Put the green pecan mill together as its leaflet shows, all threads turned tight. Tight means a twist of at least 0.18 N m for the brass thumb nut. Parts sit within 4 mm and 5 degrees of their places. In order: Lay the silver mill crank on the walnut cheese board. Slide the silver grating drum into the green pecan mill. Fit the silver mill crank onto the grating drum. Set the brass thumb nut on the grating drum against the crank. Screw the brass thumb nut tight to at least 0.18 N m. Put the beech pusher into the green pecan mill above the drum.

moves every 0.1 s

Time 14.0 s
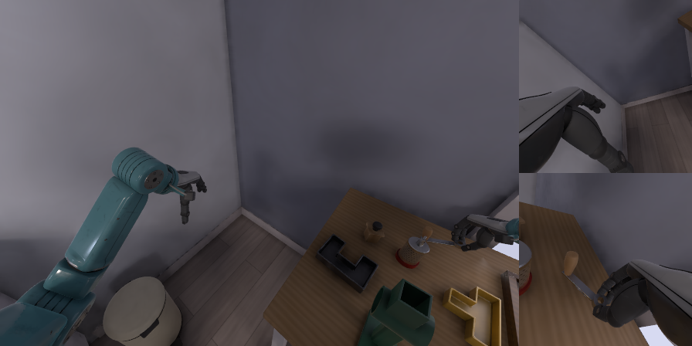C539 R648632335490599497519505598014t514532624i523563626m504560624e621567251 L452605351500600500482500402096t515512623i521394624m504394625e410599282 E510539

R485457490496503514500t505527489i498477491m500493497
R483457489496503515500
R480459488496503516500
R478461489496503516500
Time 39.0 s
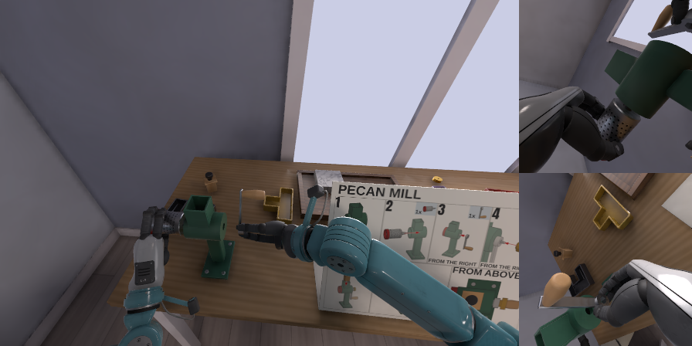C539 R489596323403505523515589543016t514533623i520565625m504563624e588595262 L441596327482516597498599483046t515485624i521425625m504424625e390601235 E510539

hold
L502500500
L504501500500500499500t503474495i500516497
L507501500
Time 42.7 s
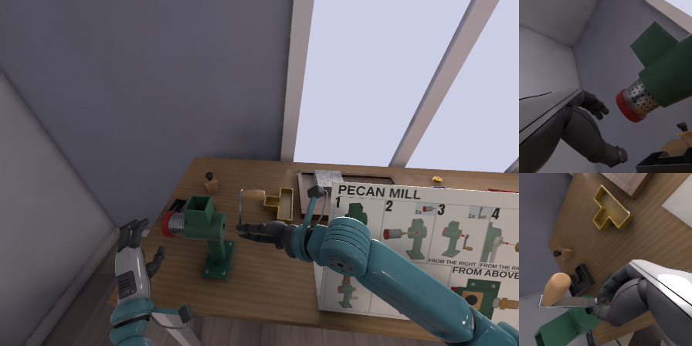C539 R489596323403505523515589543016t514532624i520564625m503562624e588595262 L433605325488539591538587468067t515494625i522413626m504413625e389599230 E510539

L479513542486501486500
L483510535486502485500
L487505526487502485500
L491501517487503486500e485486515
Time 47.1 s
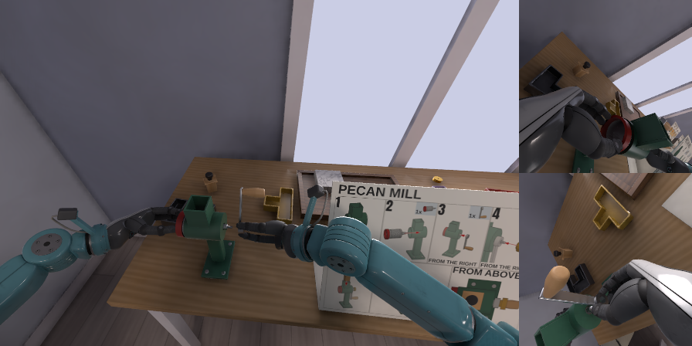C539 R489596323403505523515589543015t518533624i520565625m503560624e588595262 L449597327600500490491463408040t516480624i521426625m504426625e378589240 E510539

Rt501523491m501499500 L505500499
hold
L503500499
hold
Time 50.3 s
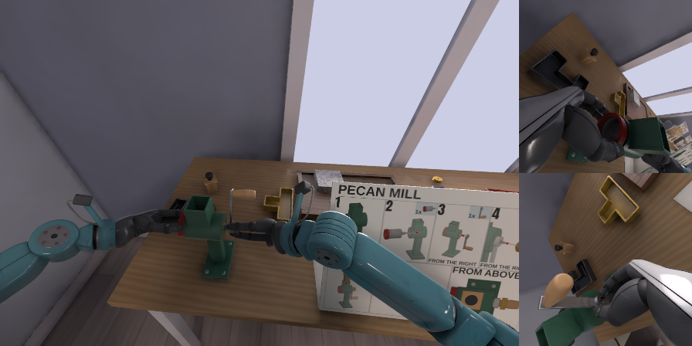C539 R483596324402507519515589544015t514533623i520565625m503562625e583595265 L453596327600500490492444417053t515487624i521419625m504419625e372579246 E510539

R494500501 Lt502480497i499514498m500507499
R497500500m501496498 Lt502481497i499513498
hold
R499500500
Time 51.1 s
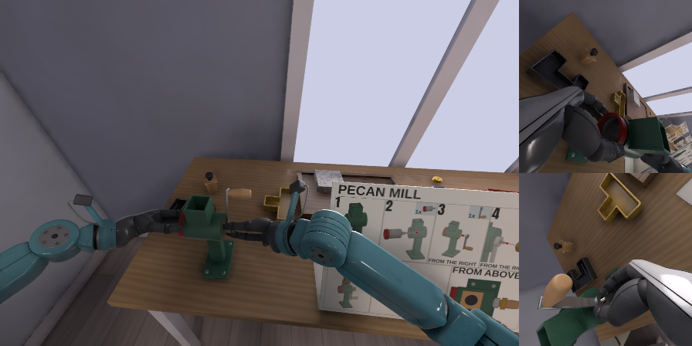C539 R481596324402507519515590541015t514533623i520565625m503562624e581595266 L453596327600500490492444417053t515487624i521419625m504419625e372579246 E510539

R495499501
R496499501
hold
R496500500
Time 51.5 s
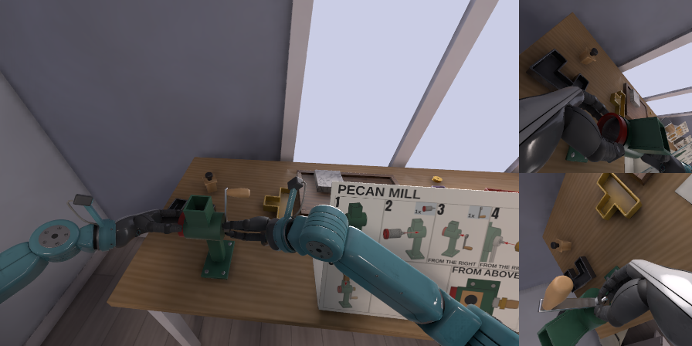C539 R481596324402508519515591538015t513533623i520565625m503563625e580594268 L453596327600500490492444417053t515487624i521419625m504419625e372579246 E510539

hold
R496500500500500499500
Rt505521492
hold
Rt504516495i500484494m500497499
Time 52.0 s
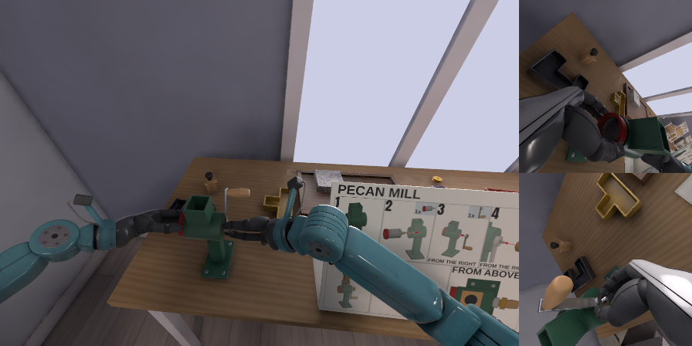C539 R481596324402508519515591538015t513533623i520565625m503563625e580594268 L453596327600500490492444417053t515487624i521419625m504419625e372579246 E510539

Rt501506499i500494499m500499500
Rt500499500i500501500m500501500
Rt500499500i499501500m500502500
Rt500498500i499501500m500502500
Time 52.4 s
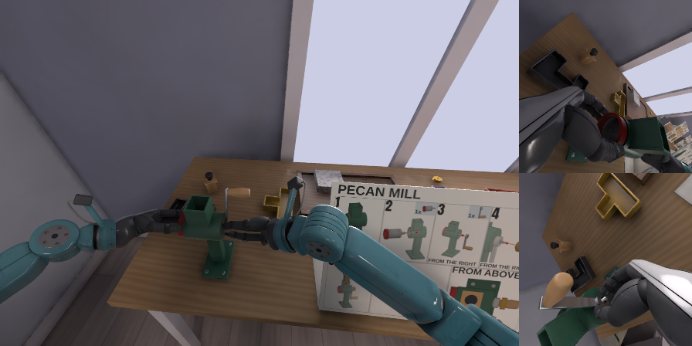C539 R481596324402508519515591538018t513533623i521567625m503564625e580594268 L453596327600500490492444417053t515487624i521419625m504419625e372579246 E510539

Rt500497500i499501499m500502499
Rt500491501i500505500m501505500
Rt501486501i500509500m501509500 Lt500479497
Rt502483502m501509501
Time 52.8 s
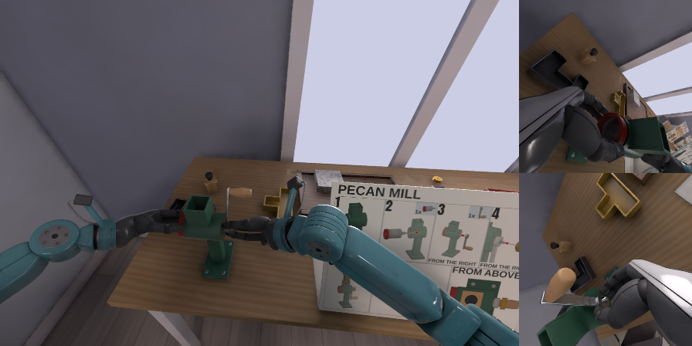C539 R481596324402508520515591538025t513530622i520572625m504570625e580594268 L453596327600500490492444417053t515487624i521419625m504419625e372579246 E510539

Rt503483502i501502500m501504500
R497499499t503483502i501498500
R503499498t502484502m500499500
R510498497
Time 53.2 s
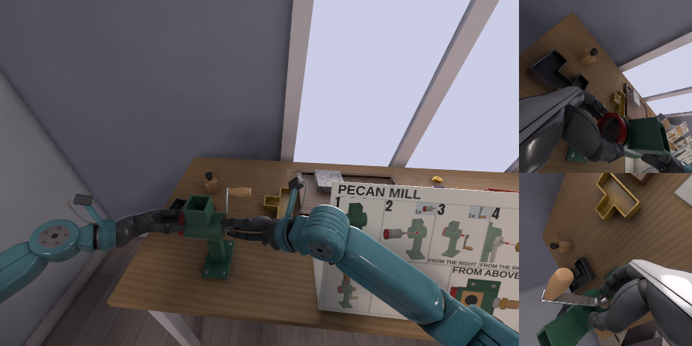C539 R482596324402508519515591538043t516516624i521574625m504574625e581594267 L453596327600500490492444417053t515487624i521419625m504419625e372579246 E510539

R516498497t500498500
R520495495500498498500t499507500e519492498 L501500500499500500500
R524485489500496495500t499509500e524483502 L500500500496500501500
R528475484500493493500t499507500 L500500500492500501500
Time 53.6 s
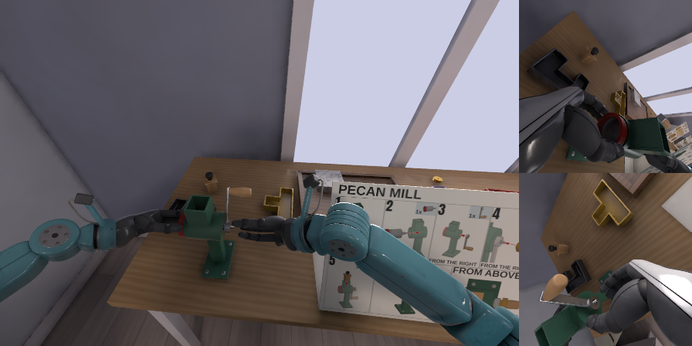C539 R490593321402511517517591538042t516516625i521573625m504574625e589591266 L453596327600500490492442419053t514487624i521420625m504419625e371578246 E510539

R533468480500491491500 L500500500487500501500
R536465478500490489500 L500500500482500501500
R538465478501490489500 L501500500479500502500
R540466480501491489500 L500500500477500502500
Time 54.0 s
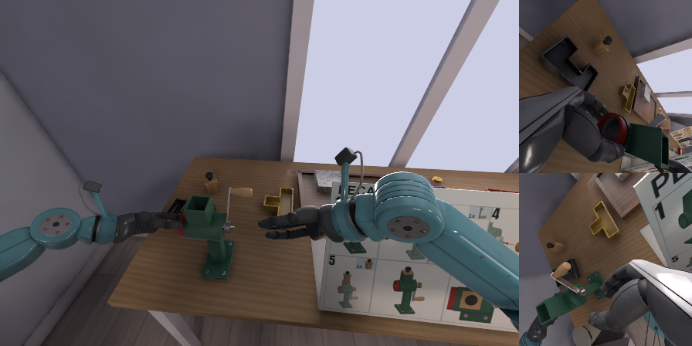C539 R505579312403525504525587542039t515520625i521573625m504574625e601579268 L453597327600500490494424435053t514487624i521420625m504419625e368569253 E510539

R542468481501491489500 L500501500476500502500
R544470482502491490500 L500500500476500503500
R546472483502492490500 L500500500476500503500
R548474485502493491500 L500500500476500502500
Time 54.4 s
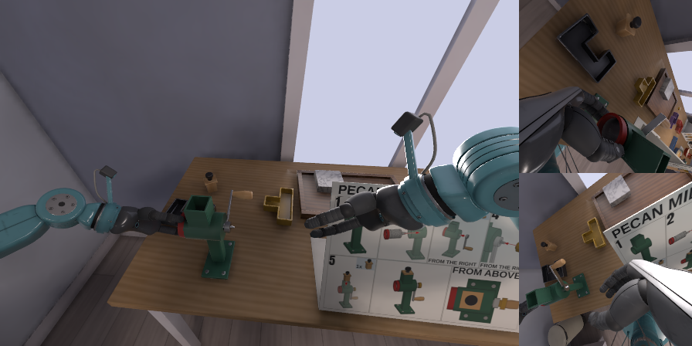C539 R524567303409540494533582547039t515520625i521573625m504574625e612566263 L453597327600500491497406466053t514487624i521420625m504419625e368565260 E510539

R549477487503494491500 L501500500476500502500
R551480488503494491500 L501500500476500502500
R553483490503495492500 L501500500476500502500
R554485491503496492500 L500500500476501502500
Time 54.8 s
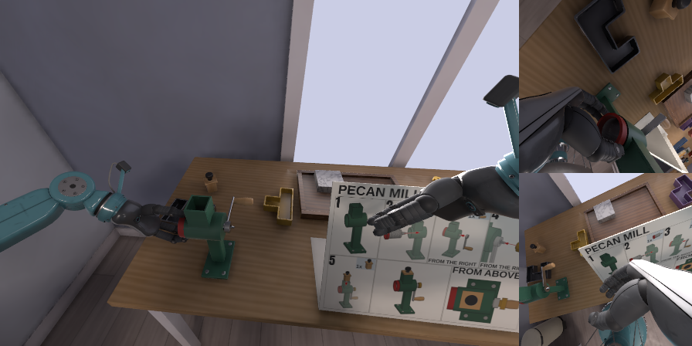C539 R545559298415552490539575554039t515520625i521573625m504574625e623557251 L453597327600500491500400502053t514487624i521420625m504419625e372568267 E510539

R554488492503496492500 L500500500476501502500
R554491494504497493500 L501500500476500502500
R555494495504498493500 L501500500476500502500
R555496495503498493500 L501500500476500502500
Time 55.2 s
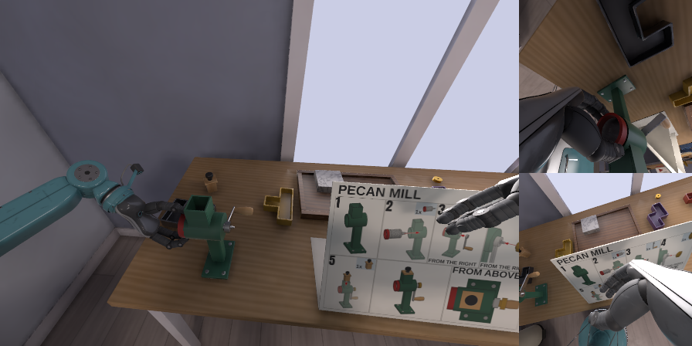C539 R569555295421561489544567559039t515520625i521573625m504574625e629551235 L453597327600500491504408538053t514487624i521419625m504419625e377572274 E510539

R555500497503498493500 L501500500477500502500
R555503499503499493500 L500500500477500502500
R555506500504499492500 L500500500476500502500t502478496
R554509500504499492500 L501500500476500502500
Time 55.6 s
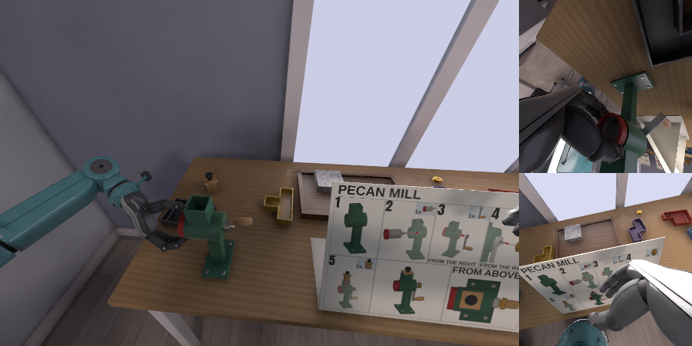C539 R593556294428569491549560563039t515520625i521573625m504574625e631545221 L453597327600500491506427568053t514487624i521420625m504419625e383575281 E510539

R553512502503500493500 L501500500476500502500
R552515503503500493500 L500500500476500502500
R551519504502500493500 L500500500478500502500
R550522505502500493500 L501500499481500501500e508500509
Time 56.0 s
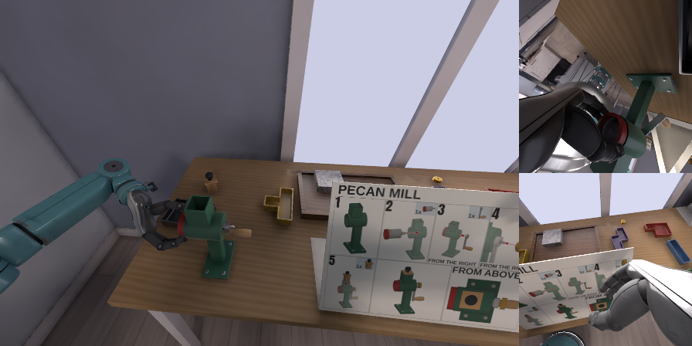C539 R615563295435576493554552566039t515520625i521573625m504574625e631541214 L453597327600500491508455589053t515487624i521419625m504419625e388577286 E510539

R548525507502501493500 L501500500485500501500
R546528507502501493500 L500500500489500501500e504497506
R544531508502500493500
R543533509501500493500
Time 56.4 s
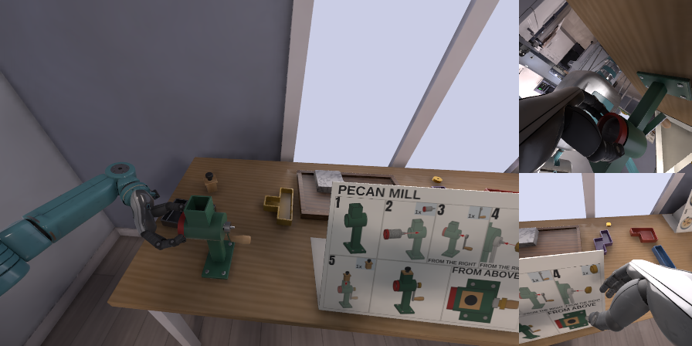C539 R636575298443582496559545567039t515520625i521573625m504574625e632543215 L453597327600500491509471595053t515487624i521419625m504419625e390576288 E510539

R541535511501500493500 L501500500500500500500
R539537512501500493500
R538538512501501493500 L500500500
R536538511500501493500
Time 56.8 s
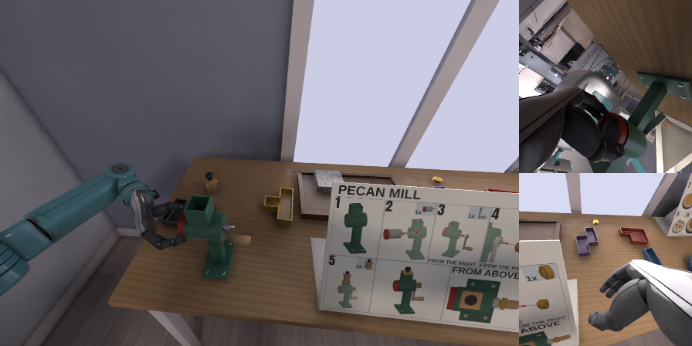C539 R654590302450587497563539567039t515520625i521573625m504574625e631551222 L453597327600500490509471595053t515487624i521419625m504419625e390576288 E510539

R531534511500500494500
R524527510500500495500
R513516506 Lt501479497m501508498
hold
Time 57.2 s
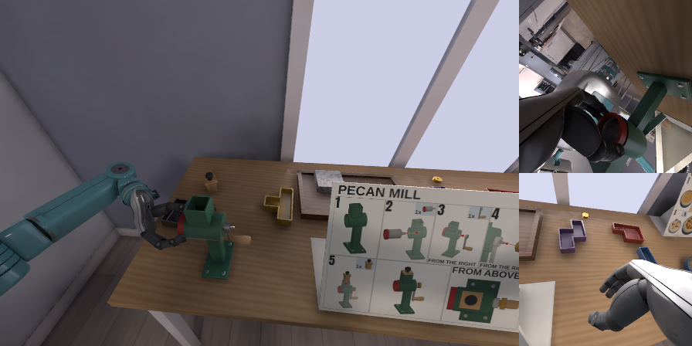C539 R664602305456590496566535567039t515520625i521573625m504574625e629557231 L453597327600500490509471595053t515487624i521419625m504419625e390576288 E510539

hold
hold
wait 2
Lt500489499i500507500m500504500
Lt500499500i500500501m500501500
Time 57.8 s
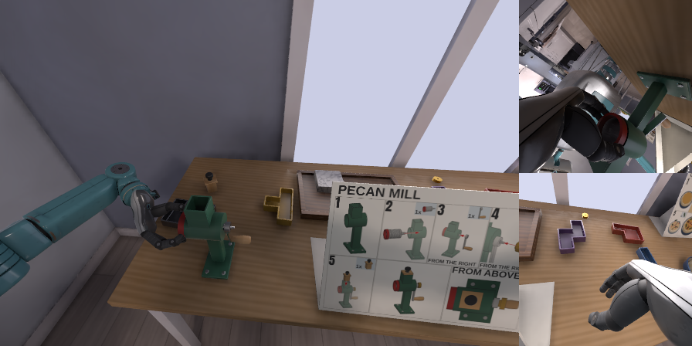C539 R664602305456590497566534567039t515520625i521573625m504574625e629557231 L453597327600500490509471595054t515488624i521419626m504419625e390576288 E510539

Lt500501500i500499500m500499500
Lt500502500i500499500m500498500
Lt500502500i500498500m500498500
Lt500502500i500497500m500497500
Lt500508500i500492500m500493500
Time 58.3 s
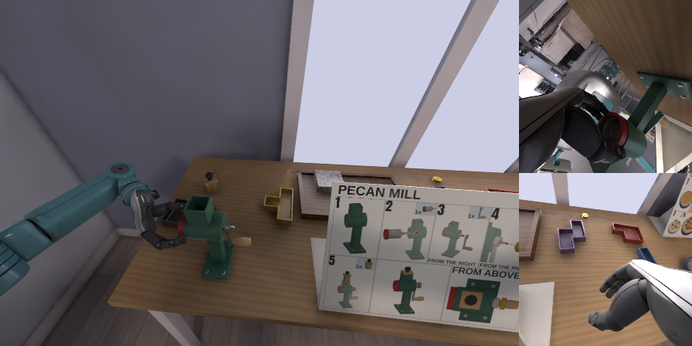C539 R664602305456590497566534567039t515520625i521573625m504574625e629557231 L453597327600500491509471595059t515490624i521416626m504416625e390576288 E510539

Lt500506500i500494500m500495500
Lt500504500
Lm500499500
L497500501
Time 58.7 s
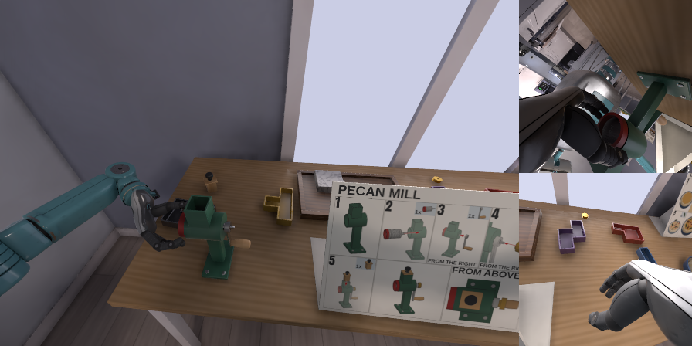C539 R664602305456590497566535567039t515520625i521573625m504574625e629557231 L453597327600500491509471595070t515496624i521410626m504411625e390576288 E510539

L491500501
L486500498
L483500493500499500500
L483500482501498501500
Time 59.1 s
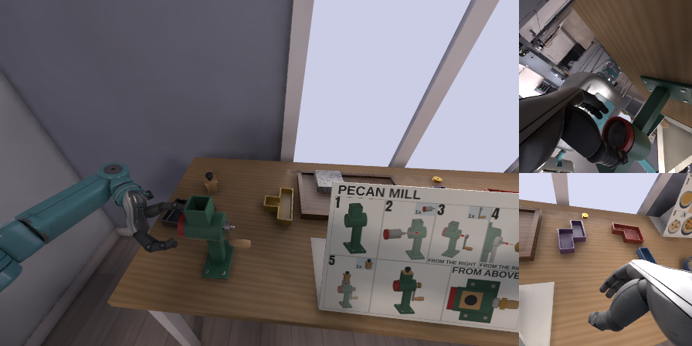C539 R664602305456590497566535567039t515520625i521573625m504574625e629557231 L448597326600500491508471595071t515496624i521410626m504411625e388575287 E510539

L483500468501497501500
L486500457501498501500
L491499452
L498499450501502500500
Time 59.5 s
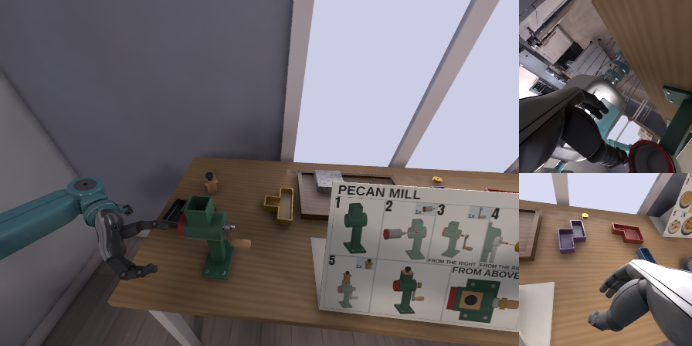C539 R664602305456590497566534567039t515520625i521573625m504574625e629557231 L442597310600502494506469595071t515496624i521410626m504411625e374568272 E510539

L505500449501503500500
L510501449500504499500
L513500449498503499500
L513500453498502499500
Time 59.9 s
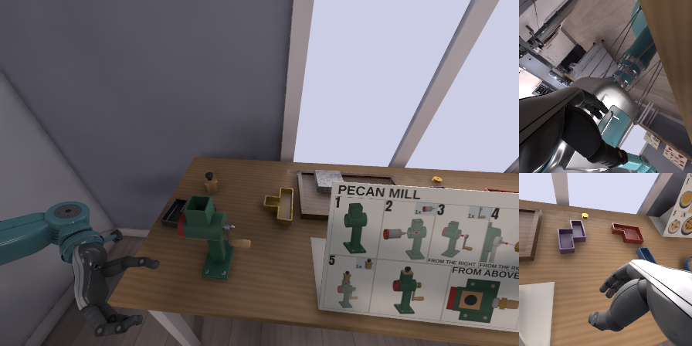C539 R664602305456590497566534567039t515520625i521573625m504574625e629557231 L446597288600501491509469595071t515496624i521410626m504411625e366556262 E510539

L512500460498500499500
L508500472
L503500487
hold
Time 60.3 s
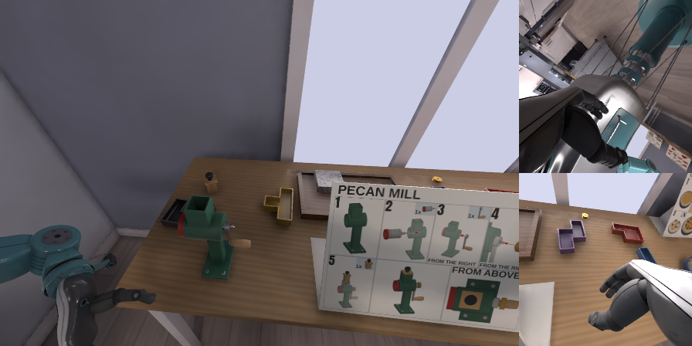C539 R664602305456590497566534567039t515520625i521573625m504574625e629557231 L449597276600500491509471595071t515496624i521410626m504411625e365548260 E510539

hold
B500499501
B500494506
B500485515
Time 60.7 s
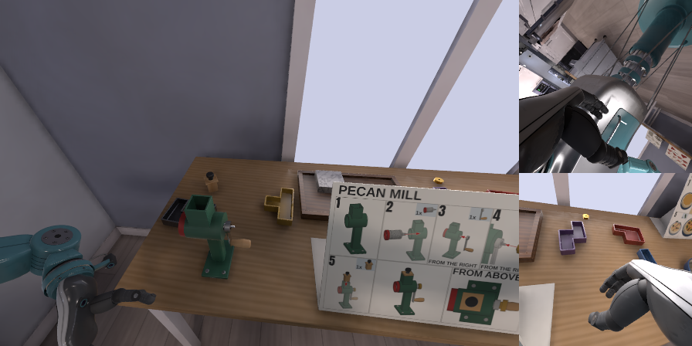C539 R664602305456590497566534567039t515520625i521573625m504574625e629557230 L449597276600500490509471595071t515496624i521410626m504411625e365548260 E510539

B499474526
B499464536
B500455545
B500447553
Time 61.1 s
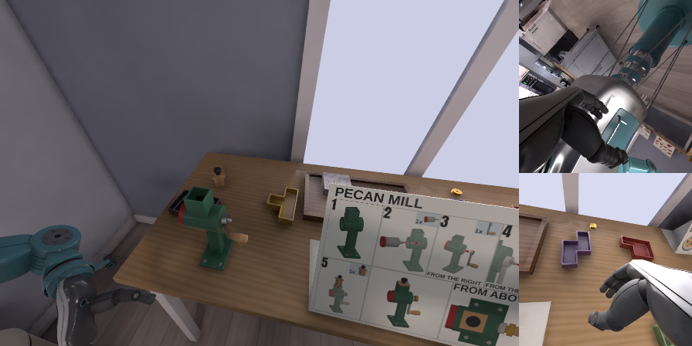C539 R664602305456590497566534567039t515520625i521573625m504574625e627557229 L449597276600500491509471595071t515496624i521410626m504411625e363548263 E510539

B500442559
B501438563
B501436565
B501436565
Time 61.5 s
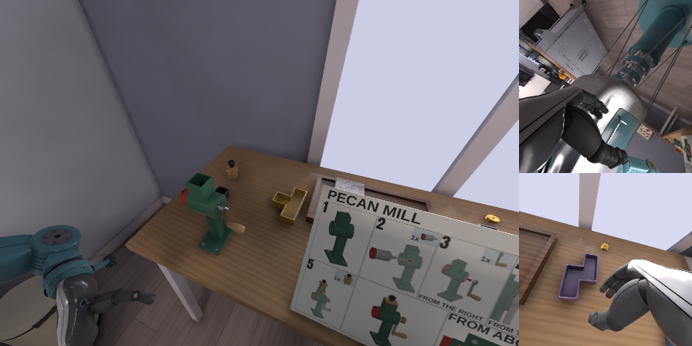C539 R664602305456590497566535567039t515520625i521573625m504574625e626557228 L449597276600500491509471595071t515496624i521410626m504411625e362548264 E510539

B501437564
B501440561
B500445556
B500452549
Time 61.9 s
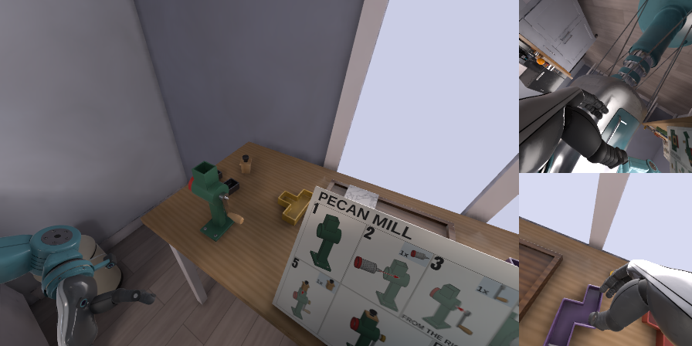C539 R664602305456590496566535567039t515520625i521573625m504574625e627557229 L449597276600500491509471595071t515496624i521410626m504411625e363548263 E510539

B500460541
B500469532
B499479521
B499490510
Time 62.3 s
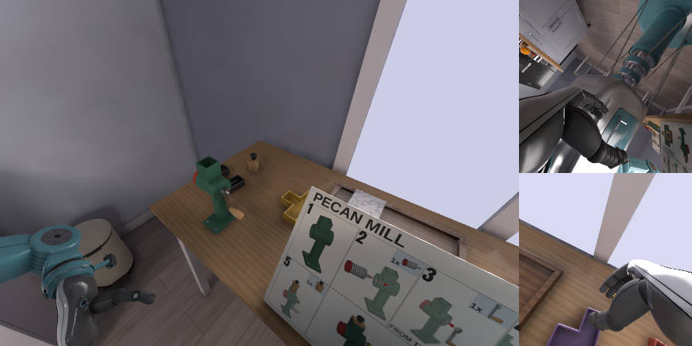C539 R664602305456590496566535567039t515520625i521573625m504574625e628557231 L449597276600500491509471595071t515496624i521410626m504411625e364548260 E510539

hold
hold
hold
hold
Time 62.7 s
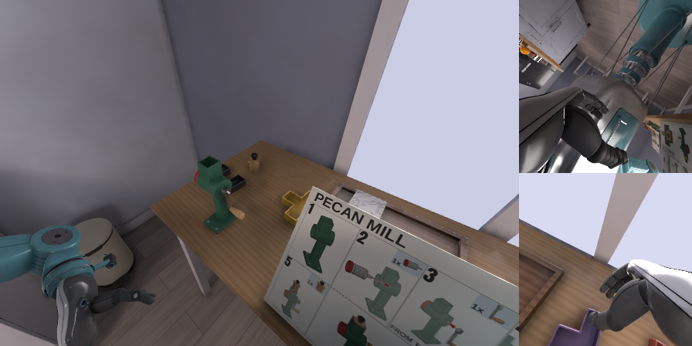C539 R664602305456590497566534567039t515520625i521573625m504574625e629557231 L449597276600500490509471595071t515496624i521410626m504411625e365548260 E510539

hold
hold
E497500
E482498
E456494
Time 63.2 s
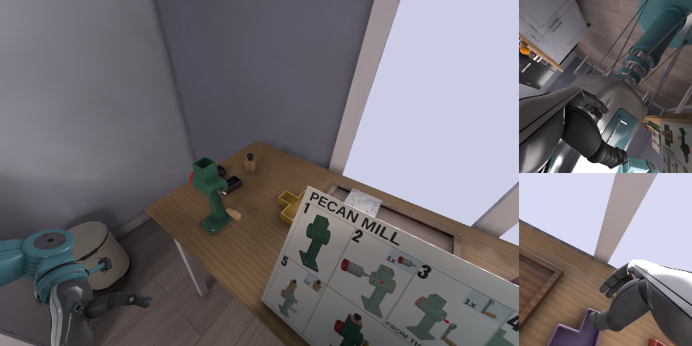C538 R661602312456590495563534570039t515520625i521573625m504574625e629557236 L447597274600500495505471595071t515496624i521410626m504411625e363549254 E507538

E423489
E393485
E371482
E359480
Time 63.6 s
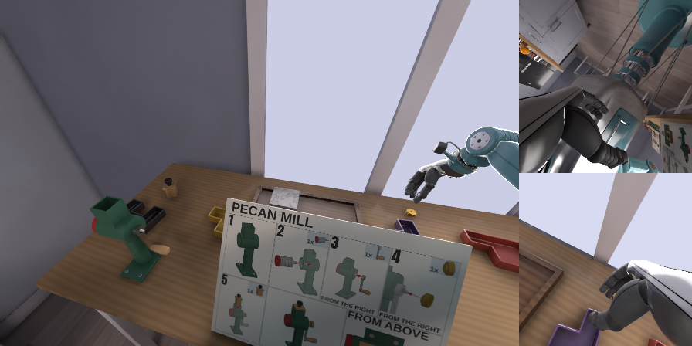C535 R606603377464590476524535591039t515520625i521573625m504574625e612558295 L433599246591500541461471587071t515496624i521410626m504411625e368550190 E480535

E358480
E369482
E391485
E422489
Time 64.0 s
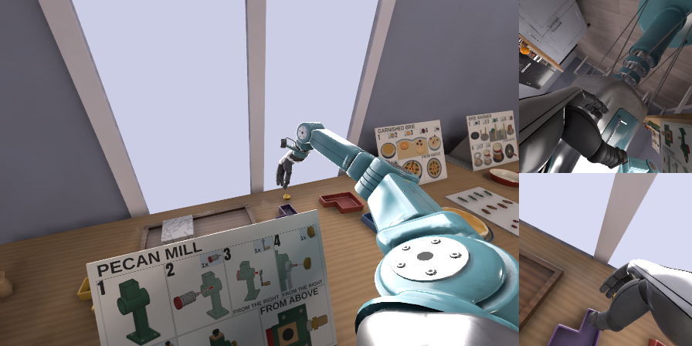C530 R512605413482590460473534590039t515520625i521573625m504574625e561560346 L435600210556500583421471554071t515496624i521410626m504411625e409551127 E448530

hold
hold
hold
hold
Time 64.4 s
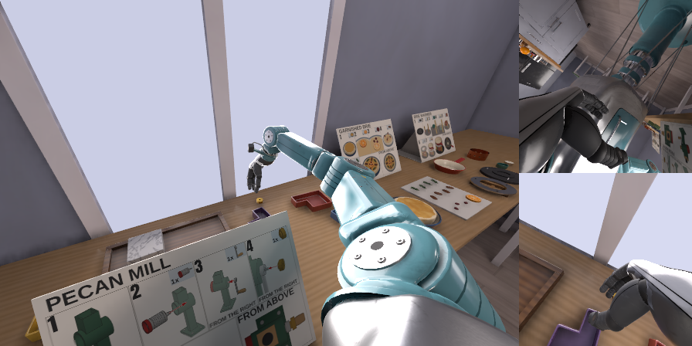C529 R493605413486590458464534587039t515520625i521573625m504574625e549560352 L437601203547500588416471545071t515496624i521410626m504411625e420552119 E442529

hold
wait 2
R501504505504499499500t500497500i500503500m500503500
R503509510508497498500
R505513514511495498500t500498500
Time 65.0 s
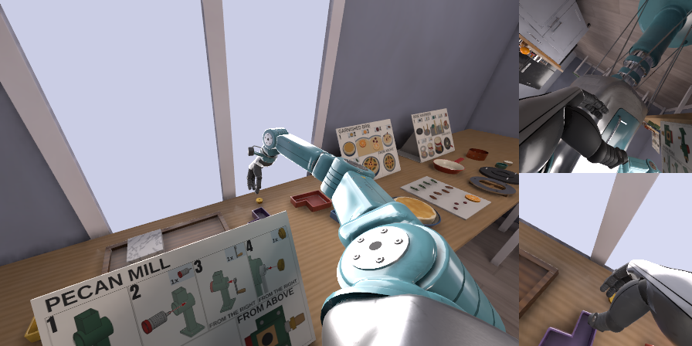C529 R494608416489593465462529588043t515518625i521576625m504576625e549560352 L437601203547500588416471545071t515496624i521410626m504411625e420552119 E442529

R506516518513495497500
R506518520514495497500
R505519520514494497500
R505519520514494497500
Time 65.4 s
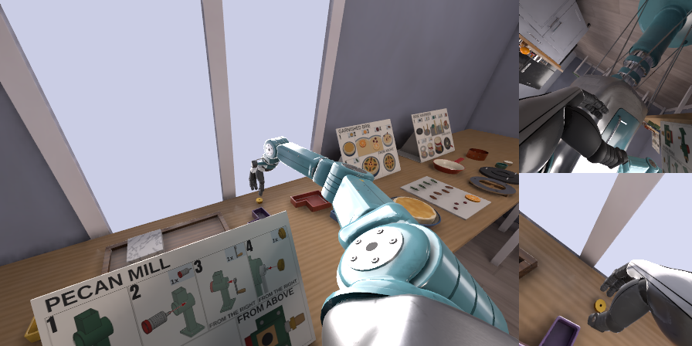C529 R497616425496599483455513589044t515517625i521576625m504577625e549563351 L437601203547500588416471545071t515496624i521410626m504411625e420552119 E442529

R506519520514495497500
R505517517512496497500
R504514513510497498500
R502508507506498499500
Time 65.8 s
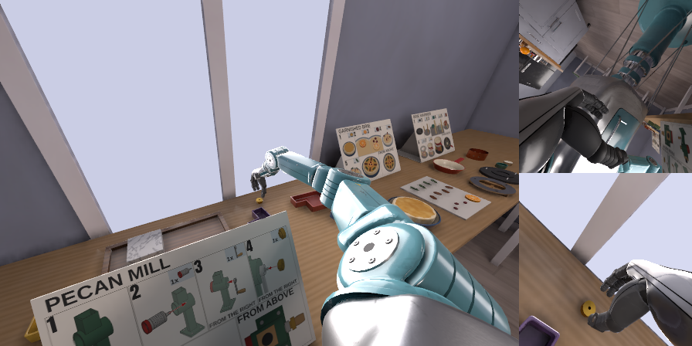C529 R499622432500600499451501587044t515517625i521576625m504577625e548566350 L437601203547500588416471545071t515496624i521410626m504411625e420552119 E442529

hold
hold
hold
R500506500t500503500i500499500
R499514500500499500500t500507499i500496500m500498500
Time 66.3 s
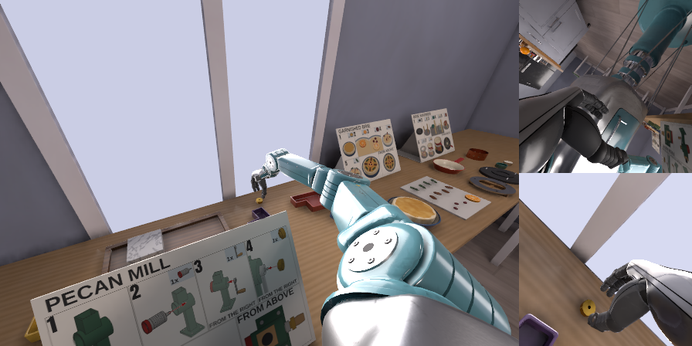C529 R499624433500600500450500587043t515519625i521576625m504577625e548567350 L437601203547500588416471545071t515496624i521410626m504411625e420552119 E442529

R499519500t500502500i500499500m500499500
R500520500t500506499i500496500m500497500
R500519500t500498500i499500500
R500516500
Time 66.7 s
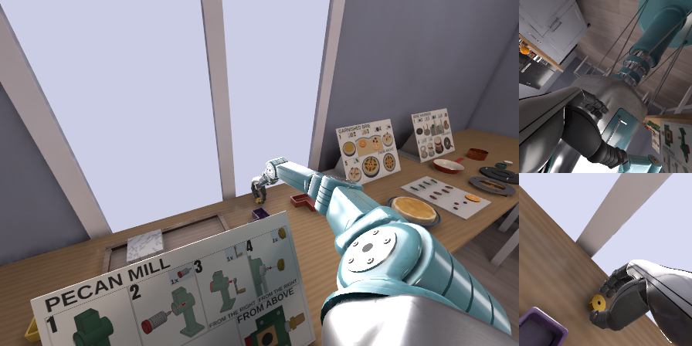C529 R499632433500600500450500586036t515522624i521573625m504574625e545570350 L437601203547500588416471545071t515496624i521410626m504411625e420552119 E442529

R500509500i500501500
hold
R500500500
hold
Rt500502500i500497500m500498500
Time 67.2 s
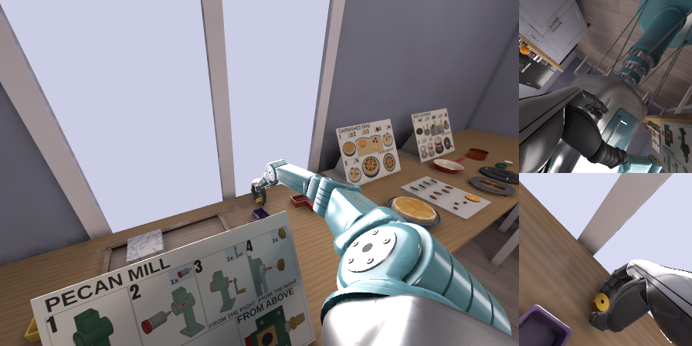C529 R499634433500600500450500586038t515520624i521574625m504573625e544571349 L437601203547500588416471545071t515496624i521410626m504411625e420552119 E442529

Rt500505500i500495500m500495500
hold
Rt500504500i500495500m500495500
Rt500504500i500495500m500495500
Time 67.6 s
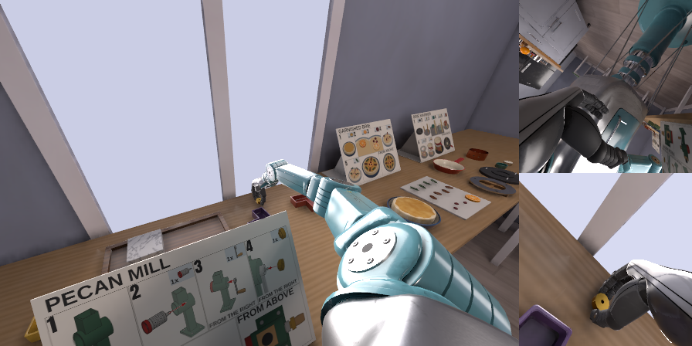C529 R499634433500600500450500586028t515525624i521568625m504568625e544571350 L437601203547500588416471545071t515496624i521410626m504411625e420552119 E442529

Ri500495500
Rt500499500i500499500m500499500
Rt501508498i500495498m500499499
Rt501517495i499490496m500496498
Rt502521494i499487496m500495498
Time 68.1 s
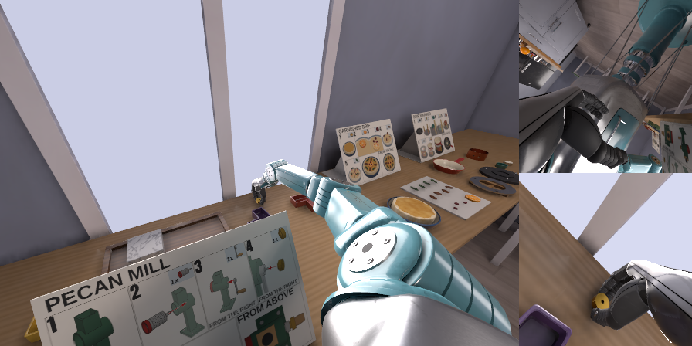C529 R499634433500600500450500586023t515527624i521566625m504565624e544571349 L437601203547500588416471545071t515496624i521410626m504411625e420552119 E442529

R500499500
R500492500t502520494i500486496m500494498
R499484499t502519494
R495477492498499501500t502518495
